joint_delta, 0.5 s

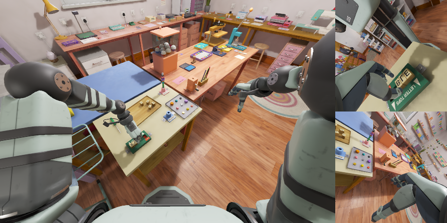R joints 159 -16 -42 118 -44 -12 -3, 479 -294 269, 0 0 -100, 100 0 0, 81, tips 13 -10 103, 18 89 104, 3 90 105, -11 90 102. L joints 127 9 -2 101 -29 -52 -125, 404 171 54, 2 -1 -100, 72 69 1, 20, tips 13 -17 104, 13 -62 105, 5 -37 59, -9 -34 53. Torso joints 688. Camera 132 0 617, 64 0 -77, 0 -100 0

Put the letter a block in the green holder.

L505571549445518506654501t500500500i500500500m500500503r500500503
